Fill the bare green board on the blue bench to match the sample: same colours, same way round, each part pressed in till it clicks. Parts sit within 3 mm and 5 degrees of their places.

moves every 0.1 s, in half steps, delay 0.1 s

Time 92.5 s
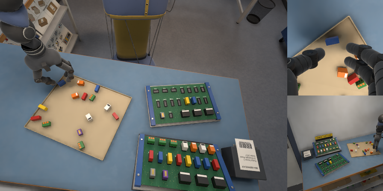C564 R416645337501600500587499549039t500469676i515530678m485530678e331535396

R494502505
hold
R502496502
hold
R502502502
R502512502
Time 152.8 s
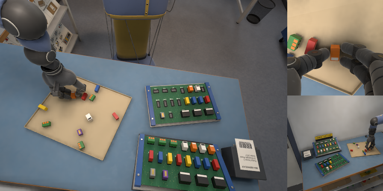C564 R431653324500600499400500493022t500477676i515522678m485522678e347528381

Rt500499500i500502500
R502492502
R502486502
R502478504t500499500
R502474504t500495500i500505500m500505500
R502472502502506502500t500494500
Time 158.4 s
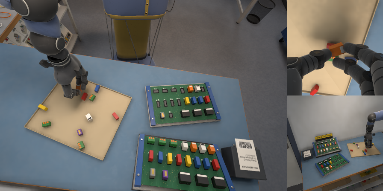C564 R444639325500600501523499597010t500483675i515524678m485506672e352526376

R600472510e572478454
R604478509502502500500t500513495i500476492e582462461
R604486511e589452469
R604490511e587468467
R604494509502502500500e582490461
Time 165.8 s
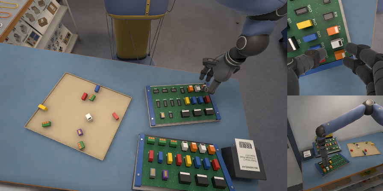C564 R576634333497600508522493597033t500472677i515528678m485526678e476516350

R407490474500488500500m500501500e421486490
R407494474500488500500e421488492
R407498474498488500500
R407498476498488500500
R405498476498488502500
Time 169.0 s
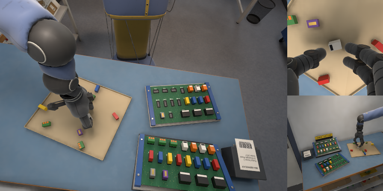C564 R454646298500600500469500595034t500471676i515528678m485527678e374521362

hold
hold
R500506504
R500518504
R500524504
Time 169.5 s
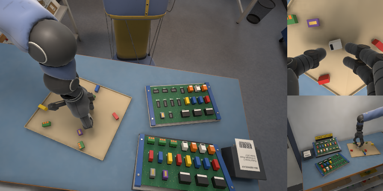C564 R454647298500600500469500595034t500471676i515528678m485527678e375521362

R502526502t500502500i500497500m500498500
R502520502t500503499i500497499
R502512502t500502500i500498500
R500504504t500503499i500497499m500498499
Rt500499500i500500501m500501500
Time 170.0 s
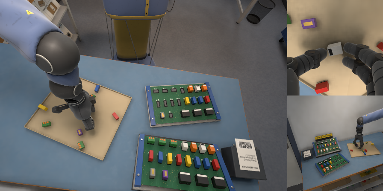C564 R454653298500600500469500595030t500473676i515525678m485526678e375525360

Rt500500501i500500501m500499500
Rt500502501i500496500m500497501
Rt500511500i500488499m500489500
Rt500511500i500493499m500489500
Rt500499500i500500499m500495500
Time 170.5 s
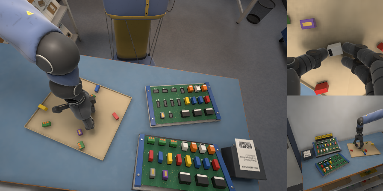C564 R454653298500600500469500595021t500477677i515521679m485519678e374525360

R502498502t500502499i500496499
Rt500509496i500489497m500496498
Rt500518493i500484495m500490496
Rt500523491i500480493m500486494
Rt500520492
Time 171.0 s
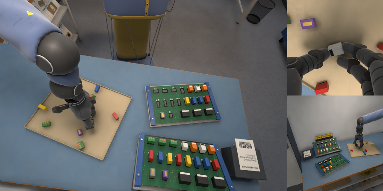C564 R454653298500600500469500595015t500480676i515522679m485512676e375525360

R502494502i500477492m500495498
R500488502t500516493i500476491
R500474502t500515494
R502462504
R504462504t500514494i500476491m500501500
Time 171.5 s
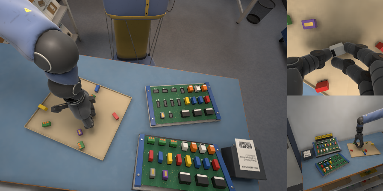C564 R454650298500600500469500595008t500483676i515524680m485503673e374523361

R502466502e505482506
R502480502t500513495i500477491m500502501e504490502
R502492502
hold
hold
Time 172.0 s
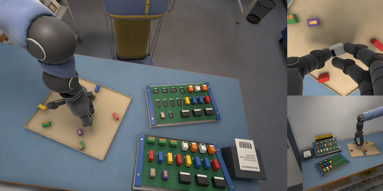C564 R454645298500600500469500595009t500482676i515524680m485504673e374520362

R511490507500494500500
R523482512500486502500
R544474518500472502500
R563468524500458502500
R582464530502446502500e559464488
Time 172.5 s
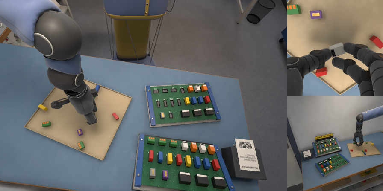C564 R459642300500600500458500591009t500482676i515524680m485504673e378518362

R592466535502438502500e571462487
R596472538500434502500e575466486
R596480538500432502500
R596488538502432502500
R596496536500434502500
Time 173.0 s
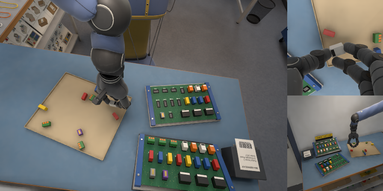C564 R486634310497600500411497546009t500482676i515524680m485505673e402506358

R596498536500434502500e585480487
R596496538500434502500e588478493
R596496538498434502500e584482495
R596498538498434500500e582486497
R596496538500434500500
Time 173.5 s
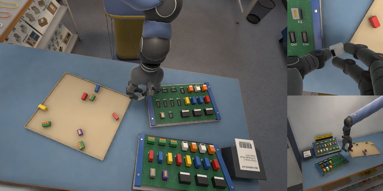C564 R513634319495600497402494482009t500482676i515524680m485505673e427499356

R596498538498434502500
R596502536498434500500
R596508536498434500500
R594514536498434500500t500512495i500476491e583496507
R595518538498436500500
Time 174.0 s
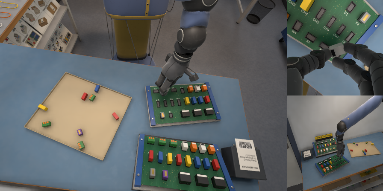C564 R537635328496600493428493431009t500482676i515524680m485505673e446496357

R582520534498444498500
R567520527498452498500
R544514518498468498500
R527508511500482498500
R513504507500492498500
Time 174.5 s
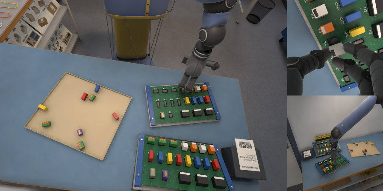C564 R558641336500600491471491405010t500482676i515524680m485505673e466497359

hold
hold
hold
R498508502502498500500
R496518500
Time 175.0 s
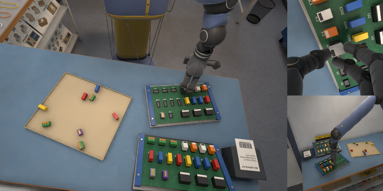C564 R559642336501600491473491404010t500482676i515524680m485505673e466497359

R498524500
R502524502
R502522502
R500518502
R500518504i500476490
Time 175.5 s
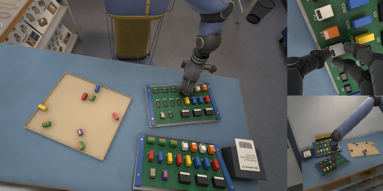C564 R558648336501600492474492404010t500482676i515524680m485505673e467501356

R500522504500500502500
Ri500475490m500499499
R500514502t500517493i500478493m500498499
R500500500
R500488500
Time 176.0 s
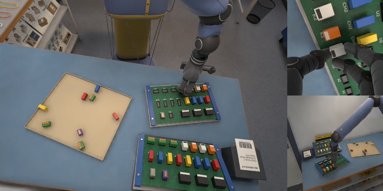C564 R558649336501600492474492404008t500483675i515525679m485503673e467502356

R500486502
R500488502500500500500t500518492
hold
hold
R502492502t500509497i500489497
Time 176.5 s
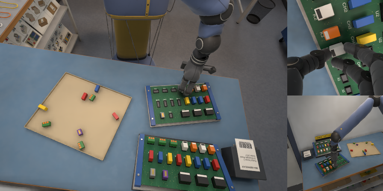C564 R558649336501600492474493404008t500483676i515525679m485503672e467502356

R502496502t500499500i500499500
R500496498500500500500t500498500i500501500m500502500
R499496494t500497499i500502499m500503500
Rt500498499i500504499m500505500
Rt500496499i500505499m500513502
Rt500496500i500500499m500515504
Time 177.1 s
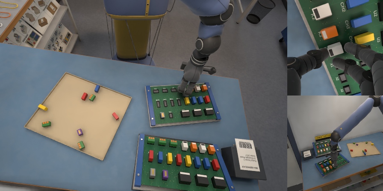C564 R558649335501600492474493404020t500476676i515528679m485508673e467502356

R502498502t500495500i500498499m500514504
Rt500498501i500497500m500510504
R502492502m500506502e504496504
R502484502i500498500
R500476504t500501500
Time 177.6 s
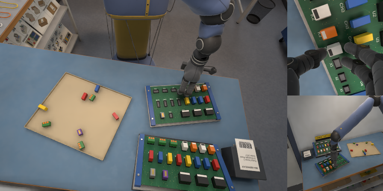C564 R558647335501600492474493404030t500473677i515526678m485524678e467500357

R498470504t500496500i500504500m500506501
R492462501m500506500
R484460500m500505500
R466462498502504502500
R447464495502506502500
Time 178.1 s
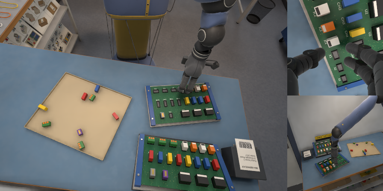C564 R555639335501600492473493404038t500469677i515530678m485529678e463496359

R429468493502506500500
R417476493502506500500
R409486491502508502500e422486504
R407492492502508502500e422490506
R405494492502506502500e418496505
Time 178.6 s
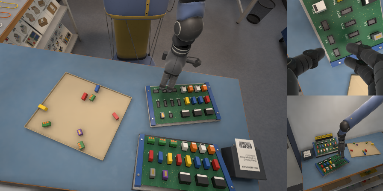C564 R533633332500600494467494406039t500469677i515530678m485530678e443490361

R403496492502506502500e416500507
R403496492502508502500e416500509
R402498490502508502500e419502511
R405498492502506502500e419504515
R405500492502506502500e406524506
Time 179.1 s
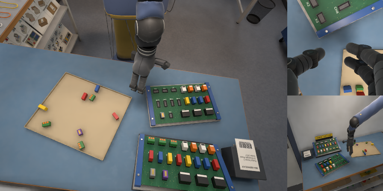C564 R505632330500600496461496408039t500469677i515530678m485530678e418489365

R405500492502508502500e396540501
R402502490502508502500e400538506
R405508492502508502500e398552505
R405512492502508502500e404552508
R404520490502506502500e407556510
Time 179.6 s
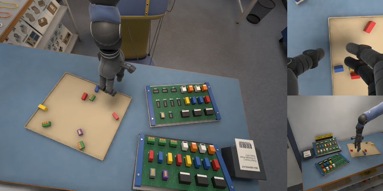C564 R477634327500600498454498411039t500469677i515530678m485530678e389498368

R405524492502506502500e407564512
R405530492502508502500
R411530491500508502500
R425526494500506502500e431554517
R437524497500504502500e439560512
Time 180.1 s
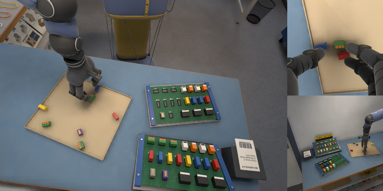C564 R449643324501600500448500414039t500469677i515530678m485530678e361516374

R453520497e461540510
R474512499500502502500
R492502501
R500498502
hold
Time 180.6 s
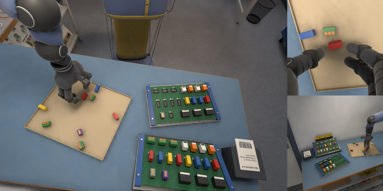C564 R442646324500600500447500415039t500469677i515530678m485530678e356521376

hold
R502506502
R502516502
R502524502
R502526502t500503500i500497500m500497500
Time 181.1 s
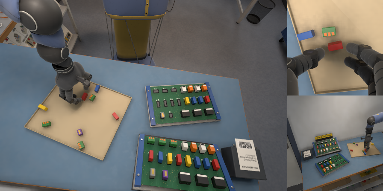C564 R442650323500600500447500415039t500469677i515530678m485530678e356523375

R500520502t500504499i500497499m500498500
R500512502t500502500i500498500m500498500
Ri500499500m500499500
hold
Rt500504500i500496500m500496500
R502498502t500512500i500488500m500489500
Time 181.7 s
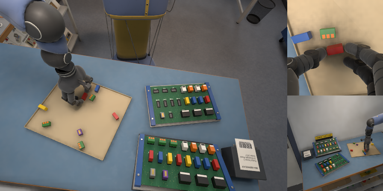C564 R441654323500600500447500415034t500471677i515527678m485528678e356525374

Rm500488500
Rt500504498i500496498m500498499
Rt500510494i500490495m500497497
Rt500517492i500484493m500493496
Rt500517493m500491496
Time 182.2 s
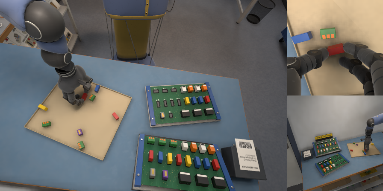C564 R442654323500600500447500415022t500477676i515525679m485519677e356525374

R502492504t500517494i500480493m500492497
R502486504i500478493
R502474502m500497500
R500464502i500477492
R500462502e497482510
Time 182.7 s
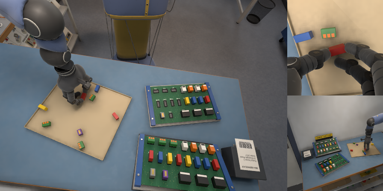C564 R442650323500600500447500415014t500481675i515527679m485508673e355523375

R502468502
R504480502
hold
hold
hold
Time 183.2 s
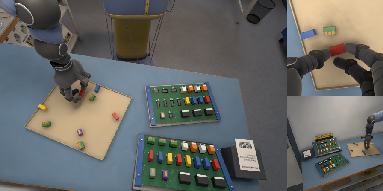C564 R442645323500600500447500415014t500481675i515527679m485508673e356520376

R512490503500506500500
R524482501500510500500
R546474501498504500500
R566466501498496500500
R585462501498488500500t500513495i500476491e563470471
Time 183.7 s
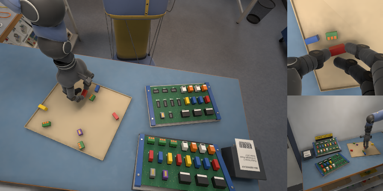C564 R447642323500600500443500418014t500481675i515527679m485508673e359518374

R597466500498486500500e575470466
R602472499498486500500e577476464
R602480499498486500500e578484462
R602488499498488500500e580490461
R602496499498490498500e581494463
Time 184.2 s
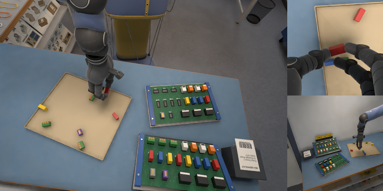C564 R476634322499600498455498411014t500480675i515526679m485508673e385509362

R602498499496490498500
R603498501496490498500
R603498501498490498500
R602496499498492498500
R600498500498492500500e588500479
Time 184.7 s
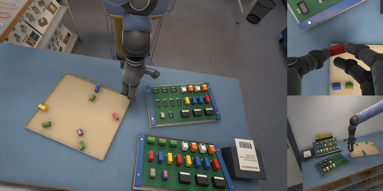C564 R501634321500600496463496407014t500480675i515526679m485508673e405508355

R601498502496490500500e591498482
R603500501496490498500e587506483
R602506499498492498500e587512483
R600516500498492498500e589518485
R600520500496490498500
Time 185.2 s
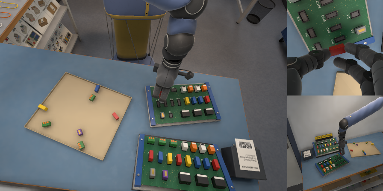C564 R530635320500600494471494405014t500480675i515526679m485508673e432508350

R589520501496492498500
R572520500496494498500
R546518501498496498500
R528510501
R514502503
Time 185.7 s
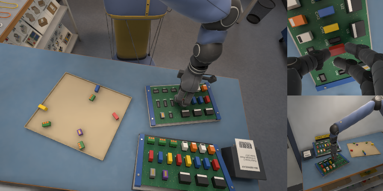C564 R551641320500600492477493403014t500480675i515526679m485508673e452513348

hold
R500498502
hold
Ri500475491
hold
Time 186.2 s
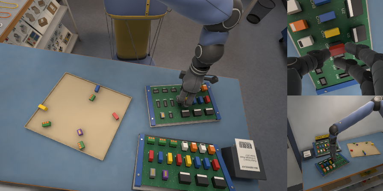C564 R553642320501600492477493403014t500480675i515526679m485508673e453514347

R500504502
R498512504
R498520504
R500524502
R502524502
R502520502
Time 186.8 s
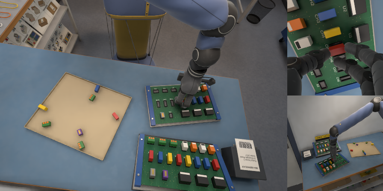C564 R552647320501600492477493403014t500480675i515526679m485508673e454518346

R502518502
R502520502
R500522502500498502500t500512496i500475490
R500520502t500516494i500479494
R500510502
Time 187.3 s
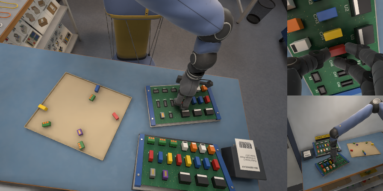C564 R552650320501600492478492403013t500481675i515527678m485508673e454519345

R500492502
R500486502
hold
R502490502t500518493i500477493m500498500
hold
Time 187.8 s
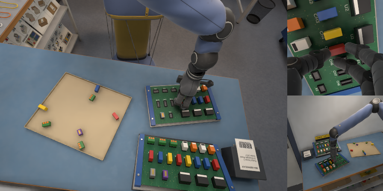C564 R552649320500600492478493403014t500481675i515527679m485508673e454518345

hold
R502494502t500509497i500488497m500500499
R502496502t500501500i500499500m500501500
R500496498t500499500i500501500m500502501
R499498494t500498499i500502499m500504500
Rt500498499i500503499m500505500
Rt500498499i500505500m500505501
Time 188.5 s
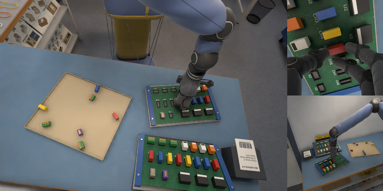C564 R552649319501600492478493403020t500476677i515529680m485508673e454518345

Rt500496499i500502499m500513503
Rt500495500i500498499m500514504
R502498502t500495500m500512503
Rt500498500i500497499m500508502
R500494502
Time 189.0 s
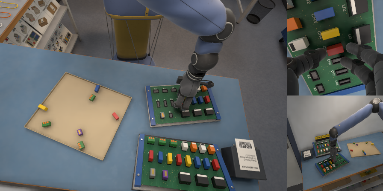C564 R552649318501600492478493403033t500471676i515530679m485523677e454518345

R500488502
R500478504i500499500
R502470504
R498462500t500504500i500496500m500497500
R487456495500502500500
